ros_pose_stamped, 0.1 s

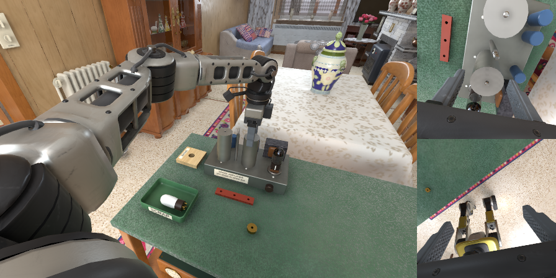R 370 -161 1257, 0 0 -100, 0 -100 0, 110. L 568 336 946, 1 0 -100, 91 42 0, 68. Base. Head 45 35. Camera 102 63 1300, 57 58 -57, 71 -70 0
right_pose: {position: {x: 0.3700, y: -0.1615, z: 1.2570}, orientation: {x: 1.000, y: 0.000, z: 0.000, w: 0.000}}
right_gripper: {position: 0.1100}
left_pose: {position: {x: 0.5675, y: 0.3363, z: 0.9459}, orientation: {x: 0.538, y: 0.843, z: 0.000, w: 0.003}}
left_gripper: {position: 0.0677}
base: {forward: 0.0000, left: 0.0000, turn_left: 0.000}
head: {pan: 0.793, tilt: 0.612}

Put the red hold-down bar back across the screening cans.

right_pose: {position: {x: 0.3697, y: -0.1616, z: 1.2570}, orientation: {x: 1.000, y: 0.000, z: 0.000, w: 0.000}}
left_pose: {position: {x: 0.5486, y: 0.3309, z: 0.9738}, orientation: {x: 0.538, y: 0.843, z: 0.000, w: 0.002}}
base: {forward: -0.0002, left: 0.0000, turn_left: 0.000}
